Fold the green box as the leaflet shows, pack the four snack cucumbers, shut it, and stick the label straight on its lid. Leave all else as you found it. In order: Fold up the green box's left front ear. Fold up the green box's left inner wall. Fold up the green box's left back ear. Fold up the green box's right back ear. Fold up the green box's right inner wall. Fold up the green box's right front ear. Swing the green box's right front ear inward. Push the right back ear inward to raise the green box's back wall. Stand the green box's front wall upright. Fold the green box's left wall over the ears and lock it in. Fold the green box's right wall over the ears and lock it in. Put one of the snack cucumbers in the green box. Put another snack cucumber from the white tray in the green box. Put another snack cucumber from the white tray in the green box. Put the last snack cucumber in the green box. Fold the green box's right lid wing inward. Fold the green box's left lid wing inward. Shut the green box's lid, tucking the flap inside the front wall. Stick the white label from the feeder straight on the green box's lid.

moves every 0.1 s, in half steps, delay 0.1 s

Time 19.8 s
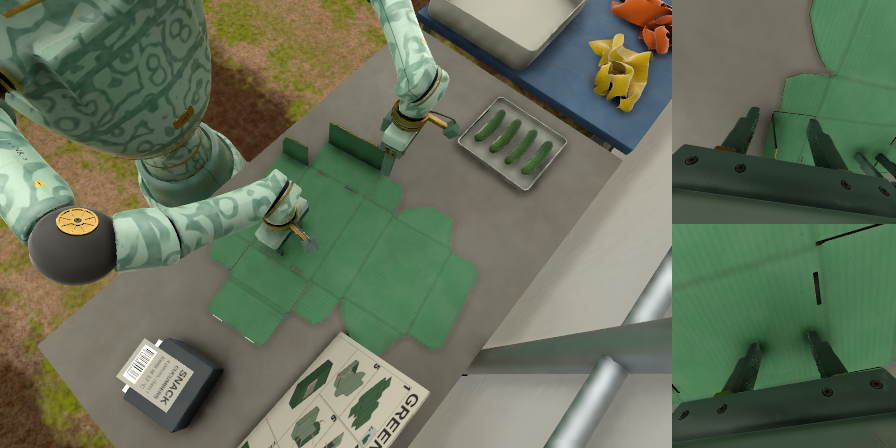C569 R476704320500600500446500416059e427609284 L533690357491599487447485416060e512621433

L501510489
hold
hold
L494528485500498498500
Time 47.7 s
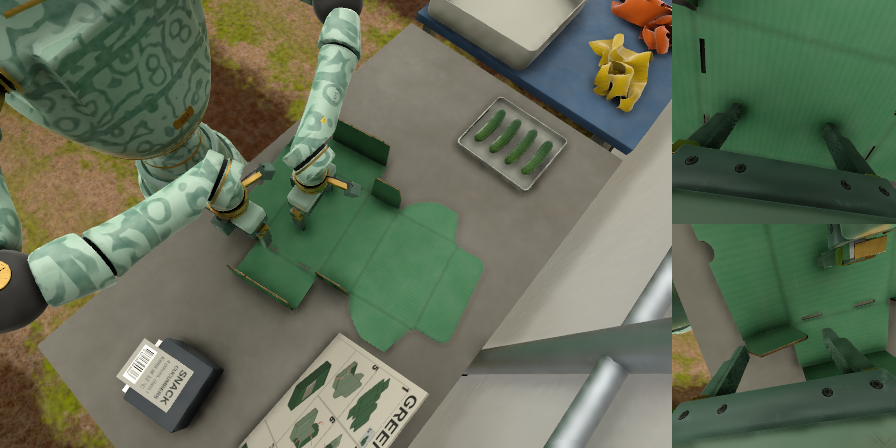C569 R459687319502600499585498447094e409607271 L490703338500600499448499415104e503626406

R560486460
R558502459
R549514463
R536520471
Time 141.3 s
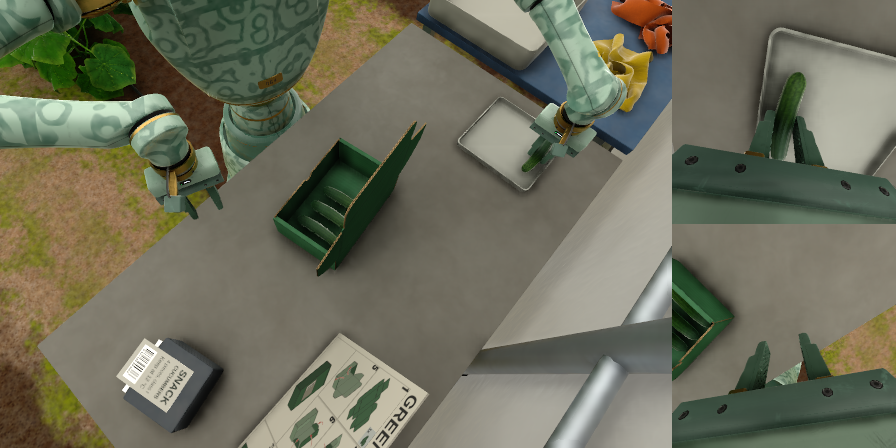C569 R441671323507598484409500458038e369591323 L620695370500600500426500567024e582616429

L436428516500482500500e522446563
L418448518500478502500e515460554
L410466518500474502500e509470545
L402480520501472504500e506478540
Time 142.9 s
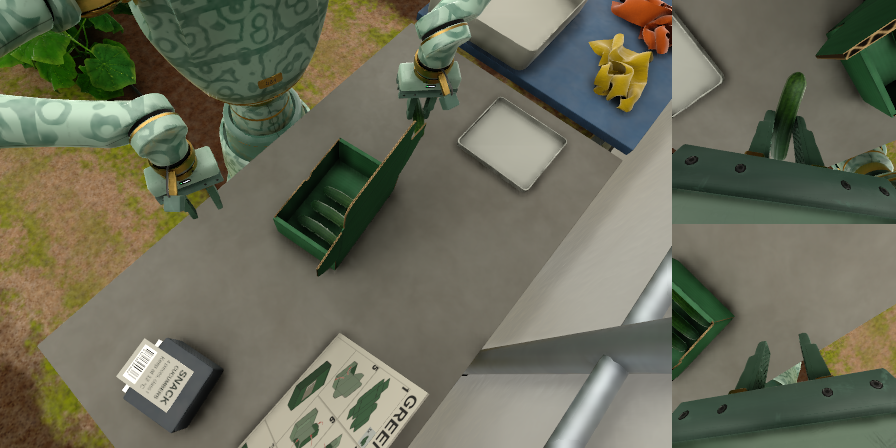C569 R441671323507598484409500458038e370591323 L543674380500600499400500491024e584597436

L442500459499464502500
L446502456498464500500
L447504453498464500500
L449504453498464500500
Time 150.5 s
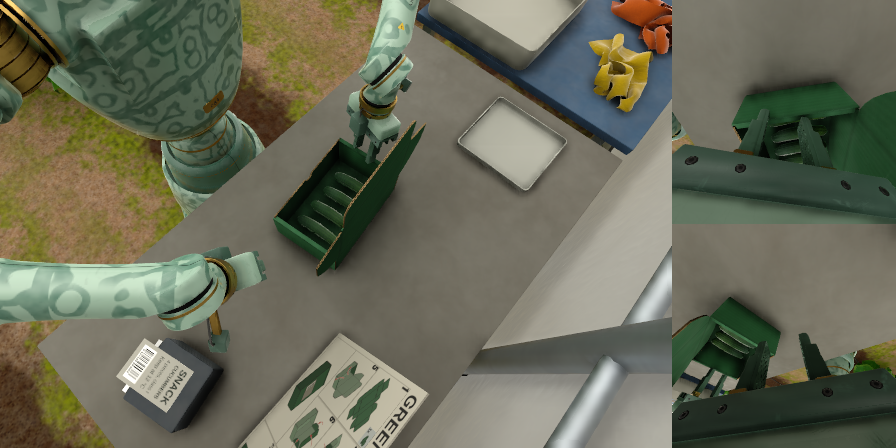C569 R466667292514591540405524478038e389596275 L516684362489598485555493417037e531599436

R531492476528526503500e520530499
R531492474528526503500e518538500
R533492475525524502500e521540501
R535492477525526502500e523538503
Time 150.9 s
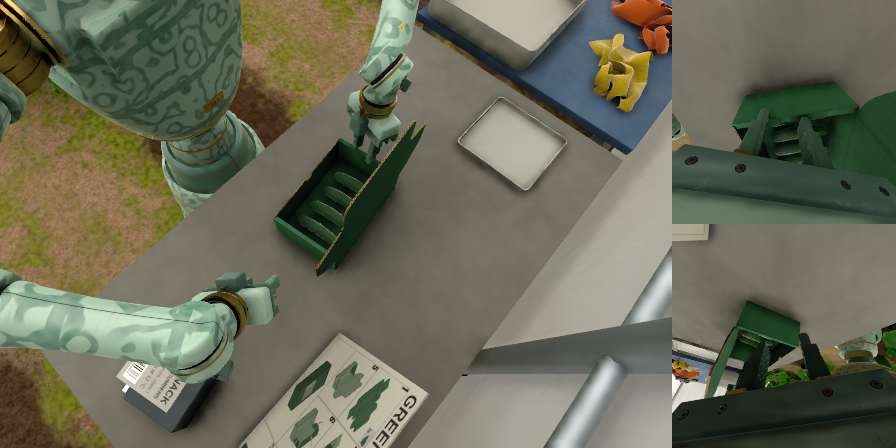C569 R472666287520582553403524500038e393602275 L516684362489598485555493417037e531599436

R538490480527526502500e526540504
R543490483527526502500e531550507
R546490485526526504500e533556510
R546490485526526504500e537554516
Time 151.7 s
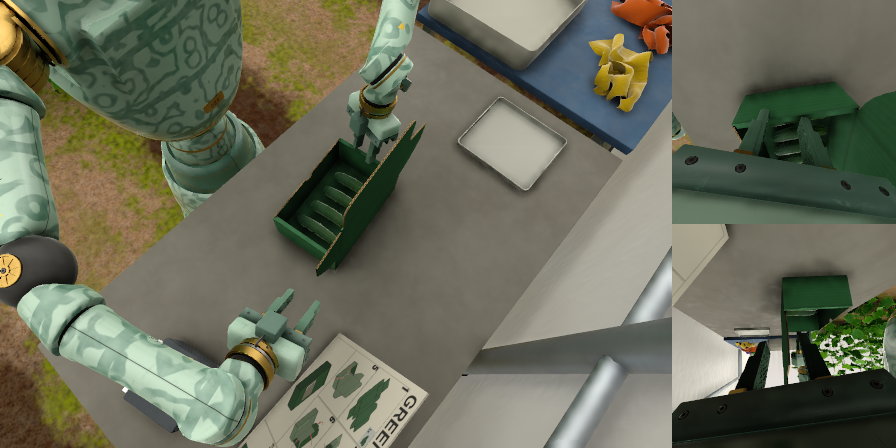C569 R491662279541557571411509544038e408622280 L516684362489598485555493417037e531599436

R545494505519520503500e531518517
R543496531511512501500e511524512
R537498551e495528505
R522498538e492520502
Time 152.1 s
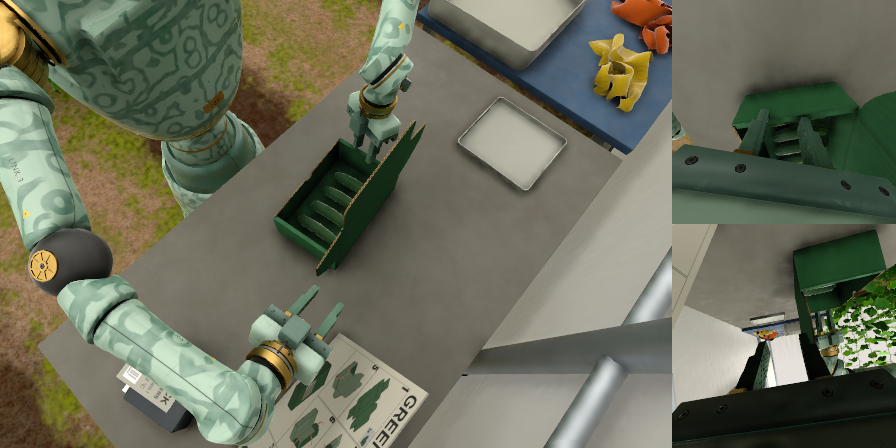C569 R502661283550548572418499557038e414628284 L516684362489598485555493417037e531599436

hold
hold
hold
R494498518502500500522
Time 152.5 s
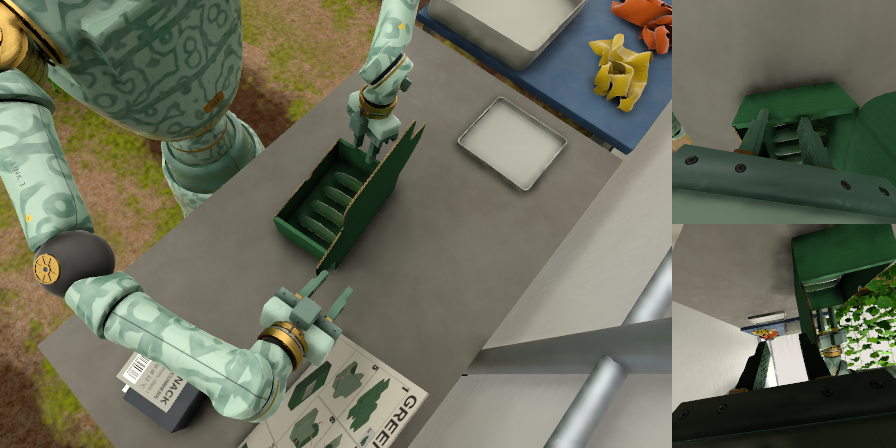C569 R503661286550548572418500558038e413629284 L516684362489598485555493417037e531599436

R488498536e464526496
R483500549502500500500
R484500560
R494500569
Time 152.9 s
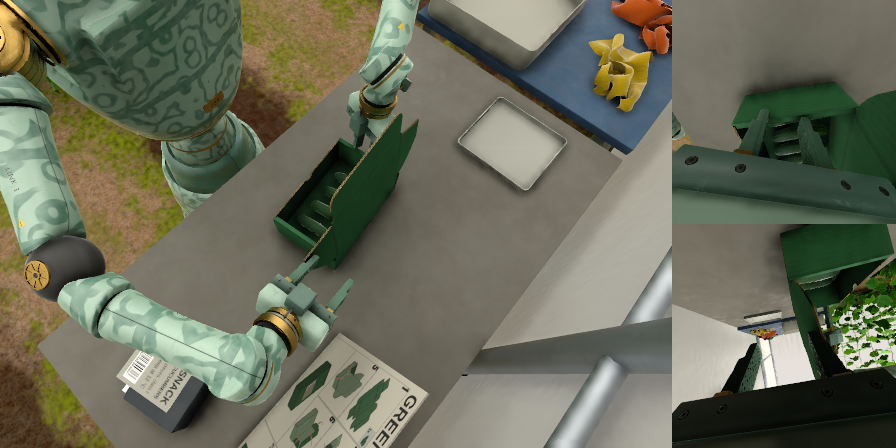C569 R500661295551547572418500558060e404634283 L516684362489598485555493417037e531599436

R510500574
R528502571
R540502562
R547500550
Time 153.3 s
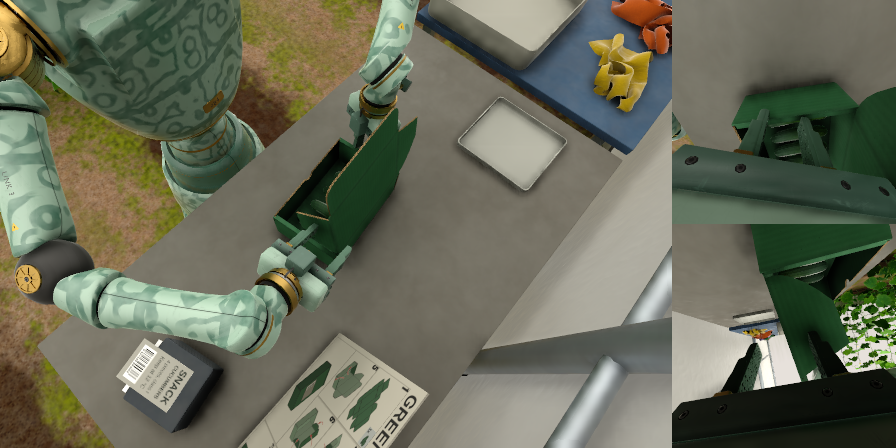C569 R503661309550547572418499557060e405637285 L517684362489598485555493417037e531599436

R546498536
R527500518
R510500506
R502500500
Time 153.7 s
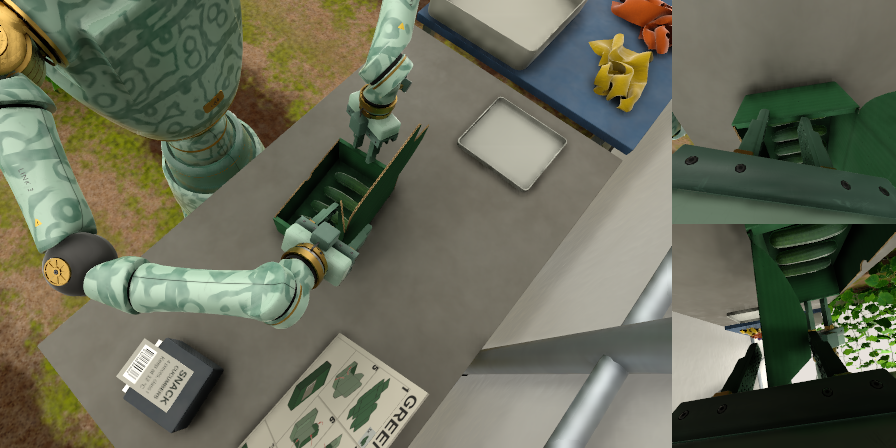C569 R510660316550547573418499557060e410637287 L516684362489598485555493417037e531599436

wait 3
R502500500
hold
hold
R502500500500500500460
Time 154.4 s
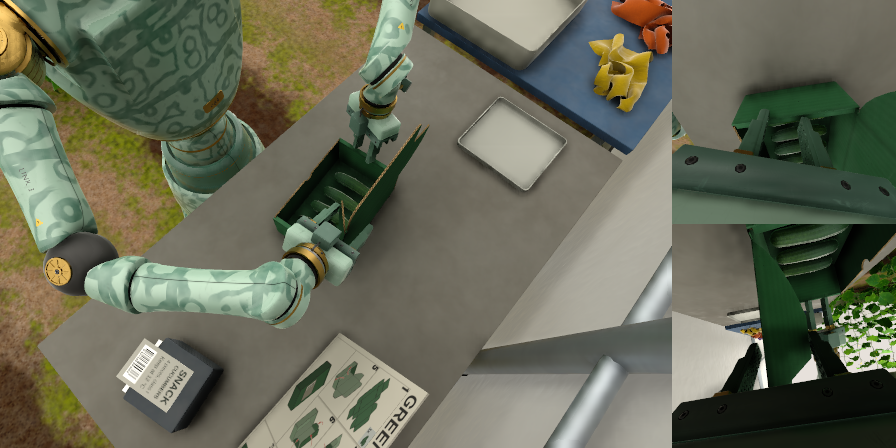C569 R510660316551547572418499557060e410637287 L516684362489598485555493417037e531599436

R502500500500500500460
R502502500500500500460
R502502500500500500490
R502502500500500500491
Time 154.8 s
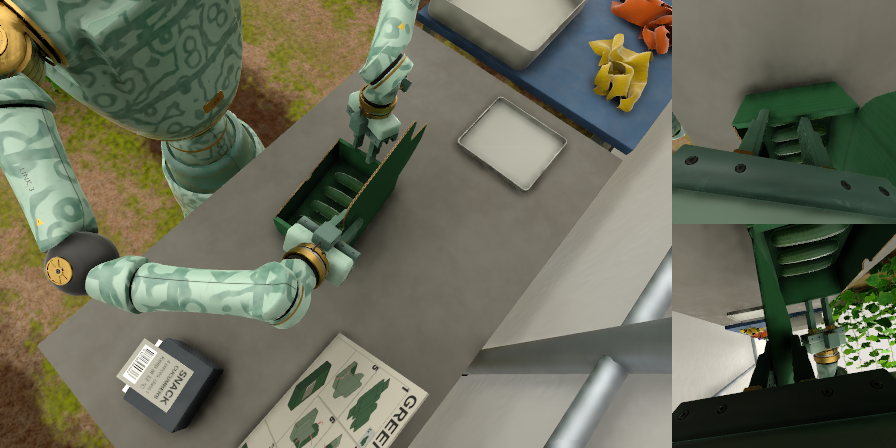C569 R510660316550547573418499557011e411637287 L516684362489598485555493417037e531599436

R500500500500500500495
R500500500500502500495
R502500500500502500495
R502500500
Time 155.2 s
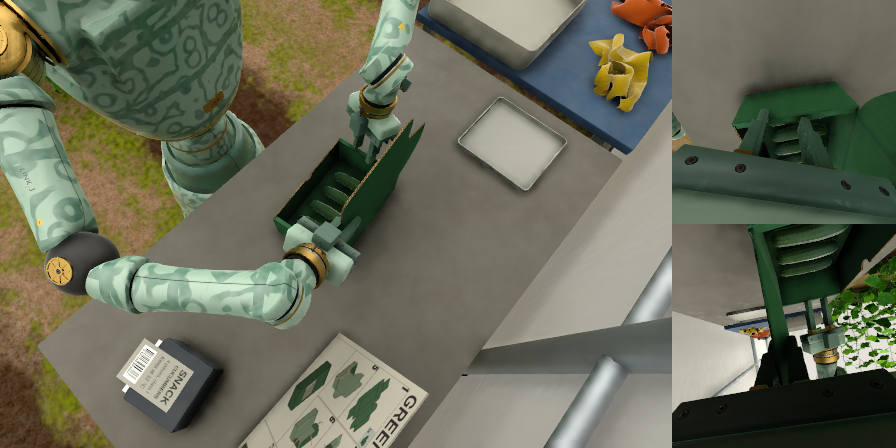C569 R510660316550547573418499557009e411637287 L516684362489598485555493417037e531599436

hold
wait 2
L499508504
L502486508499498502500
L506462515496496507500
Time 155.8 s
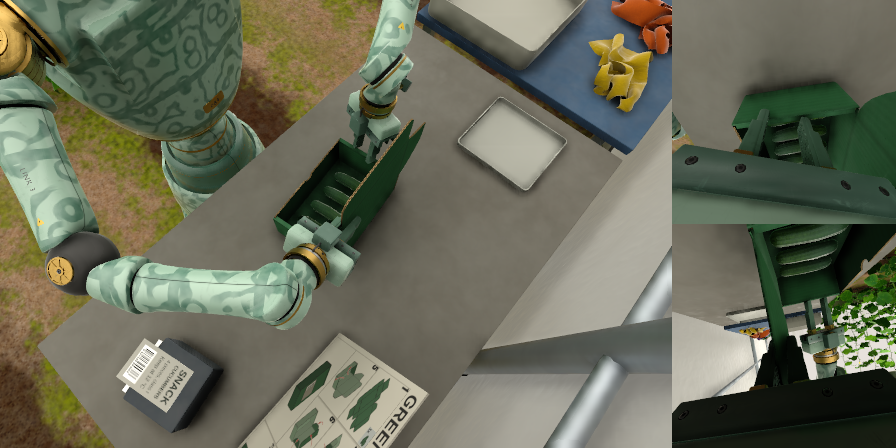C569 R510660316550546573418499557009e411637287 L517683363488598484555493417038e531599437

L514454525487492515500
L523464535481490521500
L529470542478488526500
L529470542478488528500
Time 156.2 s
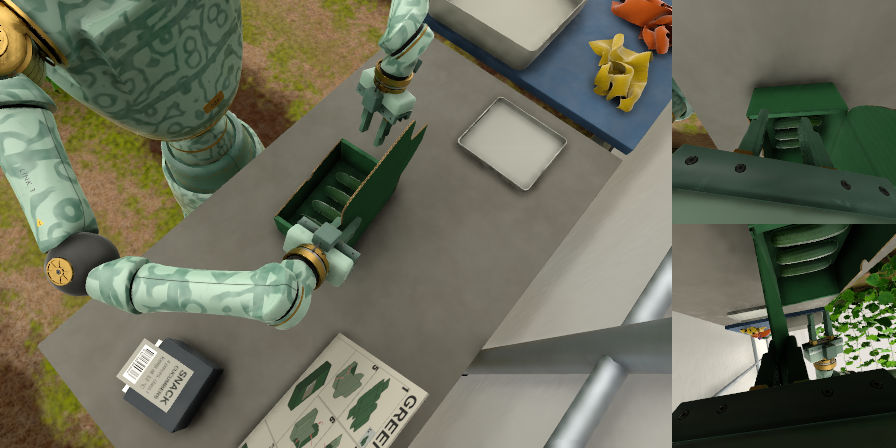C569 R510660316551546573418499557009e411637287 L522674370476593471562491422038e532600455

L535472535478488528500
L547474525478490526500
L564476511478488526500
L578478499478488528500
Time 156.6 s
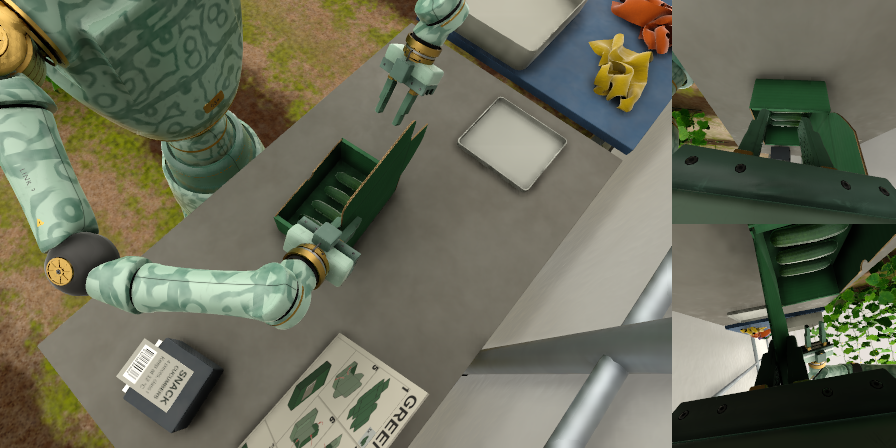C569 R510660316551546573418499557009e411637287 L532668375462579453571492430038e530606468

L587478493478488528500e501544487
L585478487478488526500e502556473
L573480470480488526500e502556448
L559478446480488526500e498560424
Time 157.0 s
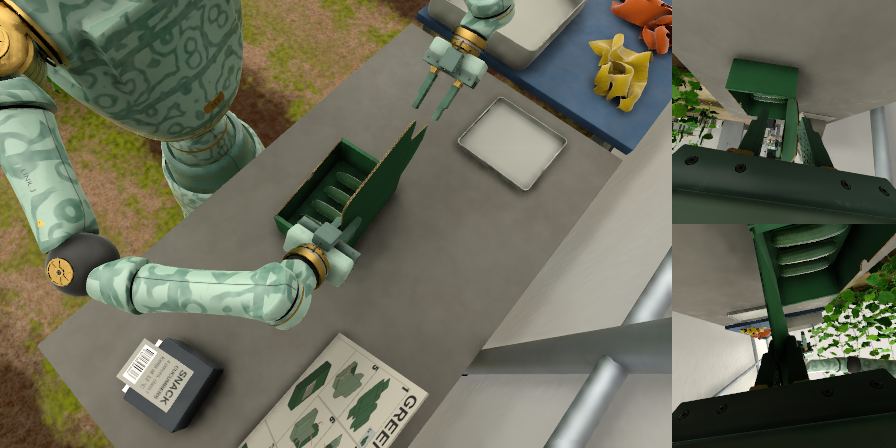C569 R510660316551546573418499557009e411638287 L551663372452561437578496437038e531617461

L536480429481490523500e493556415
L512486423484490518500e491544420
L482492428490494511500e489534449
L461498444e491528480
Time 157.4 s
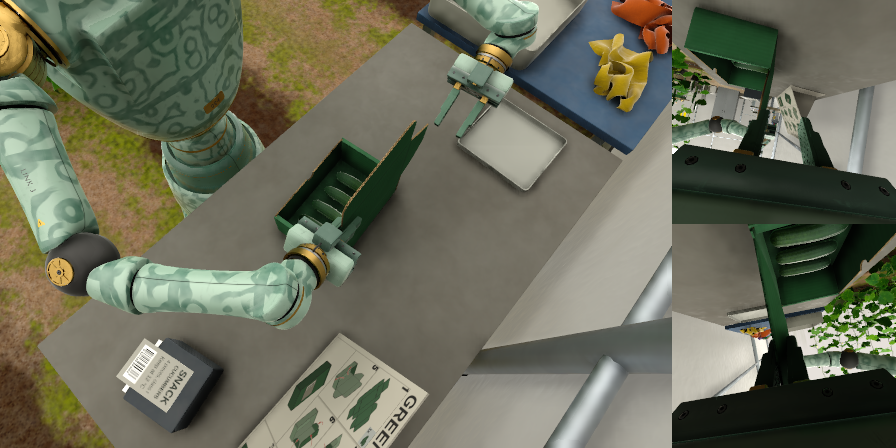C569 R510660316550546573418499557009e411637287 L555660357449546427582500442038e529627446

L469498466e495518495
hold
hold
hold
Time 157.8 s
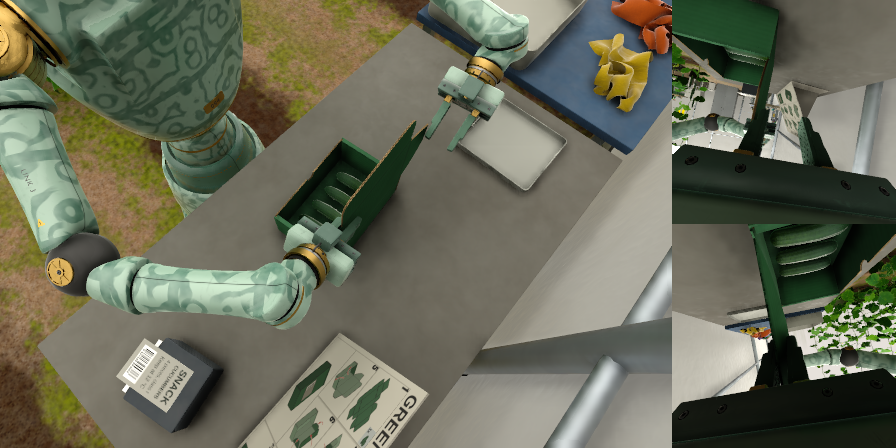C569 R510660316551546573418499557009e411638287 L551660353449546427582500443038e529629445

L477500508500502500522
L455500511e496522536
L444500506500502500500e488534536
L438500493e488530526
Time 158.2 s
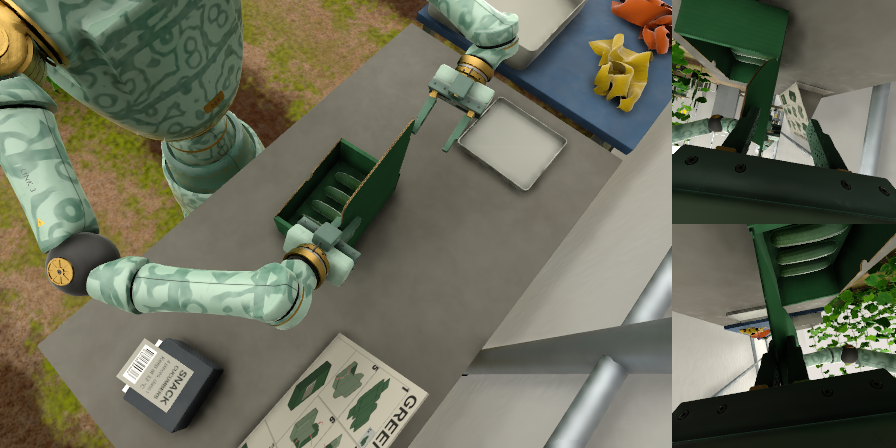C569 R510660316550546573418499557009e411637287 L544660355448546428581500442060e527633451

L437500477e493520512
L442498465e495514497
L450498455
L459500450
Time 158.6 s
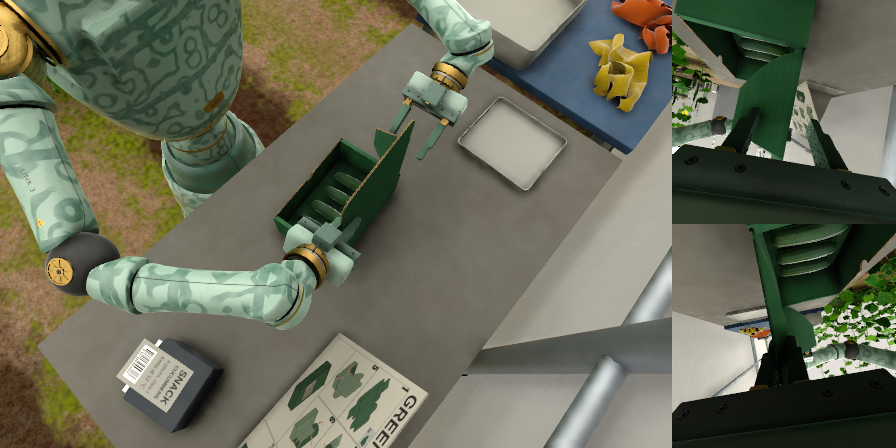C569 R510660316550546573418499557009e411637287 L533660349448546428581500442060e526636452

L471500449
L483498457
L491498473
hold
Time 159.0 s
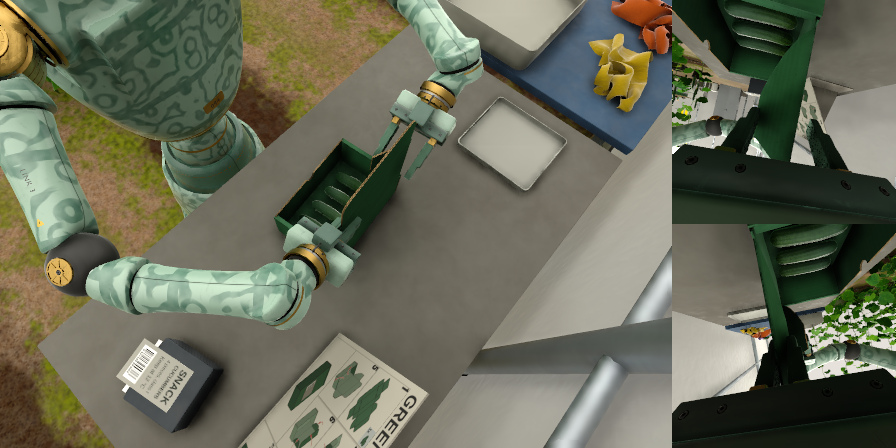C569 R510660315551546573418499557009e411637287 L527660339448546428581500441060e526637444

hold
hold
L500500500500500500460
L500500498500500500460
L500500498500498500460
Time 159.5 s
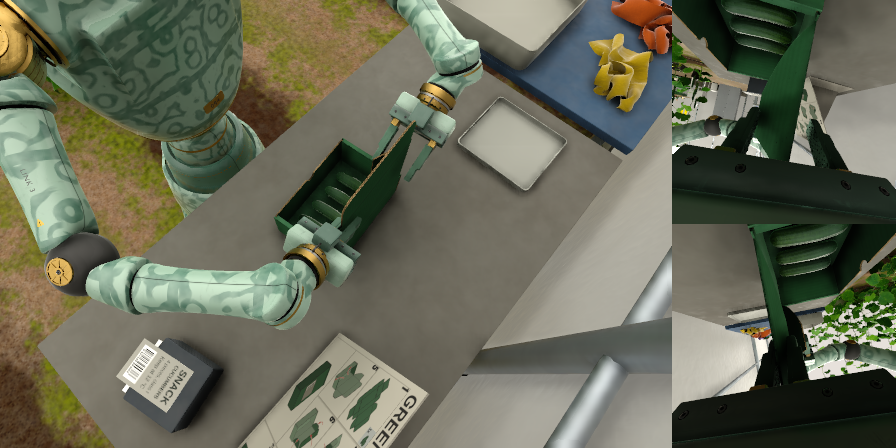C569 R510660316551546573418499558009e411638287 L527660338448546428581500441041e525637443

L502498500500498500475
L500498502
hold
hold
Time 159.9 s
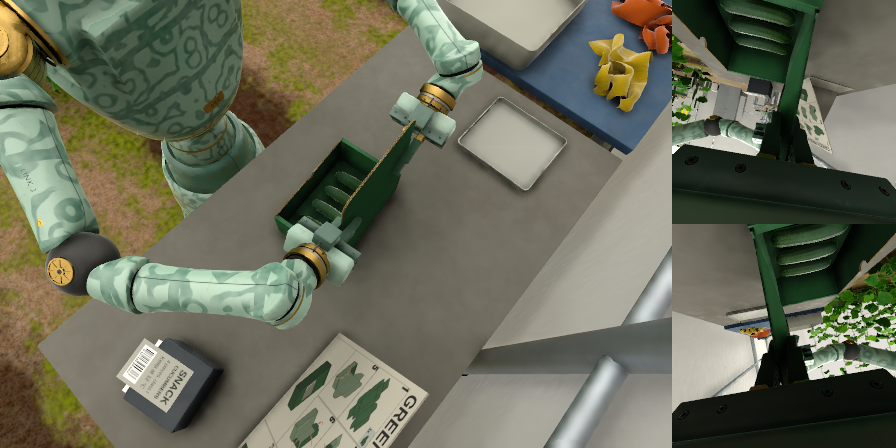C569 R510660316550546573418499557009e411637287 L527660338448546428581501441009e525637443

hold
L500498500500498498527
hold
hold
hold
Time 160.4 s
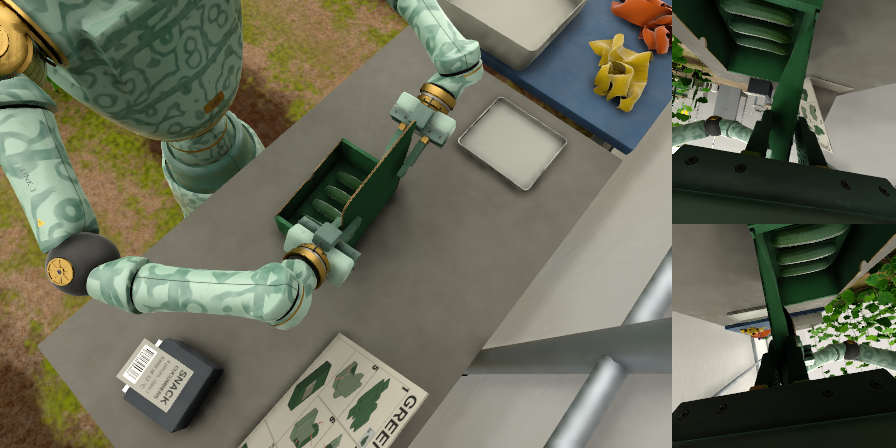C569 R510660316551546573418499558009e411638287 L527660338448546428581500441036e526637444

L508492517
L524476548
L539462567
L545458567
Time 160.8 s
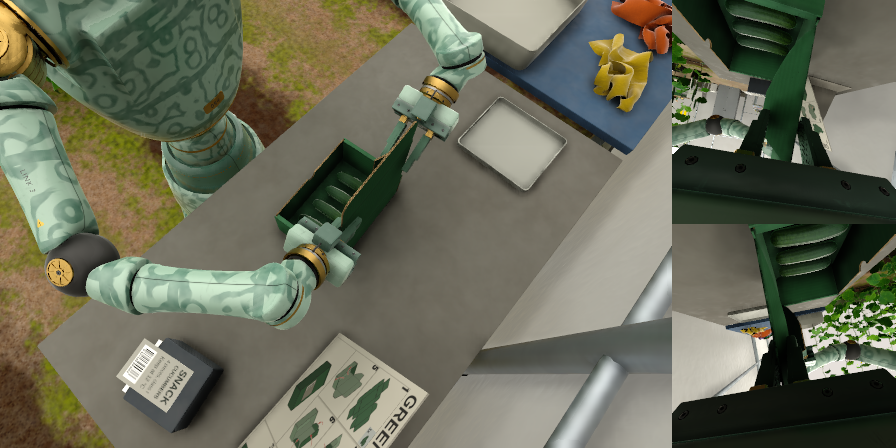C569 R510660315551546573418499558009e410638287 L531657345449546428581500442036e527634451

L539466548
L518484522
L503496505
hold
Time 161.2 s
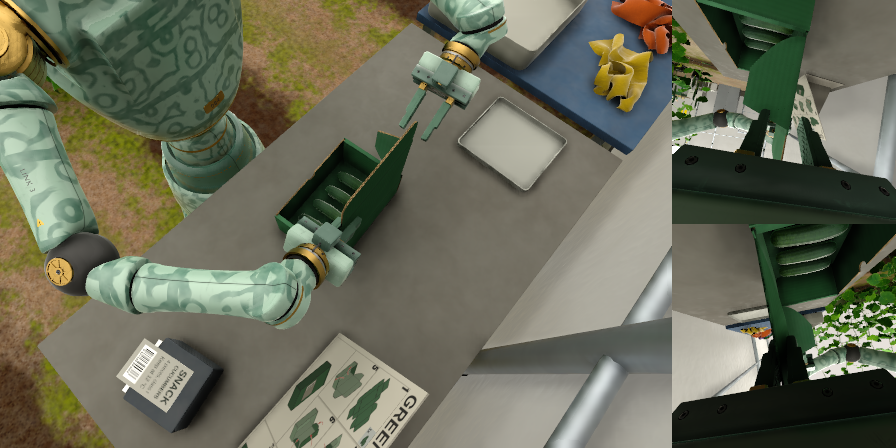C569 R510660316551546572418500558009e410638287 L537651353449546428581500442036e528631455

hold
hold
hold
R492502508492500492500 L496492507501510489500
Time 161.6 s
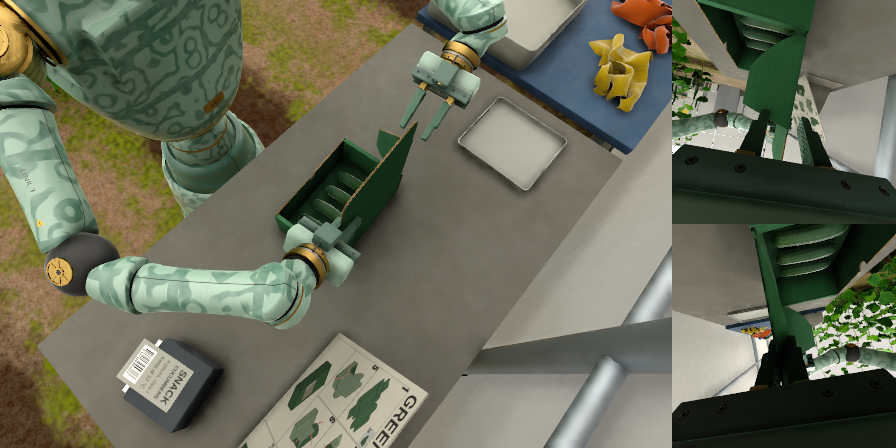C569 R510660316551546572418500558009e410638287 L537651353448546428581500442036e528631455

R485504514486500483500 L491486515504520476500
R481508515483500482500 L488484517505522472500
R482508513483498482500 L488484517503522472500
R482510513483498480500 L490484519503522472500
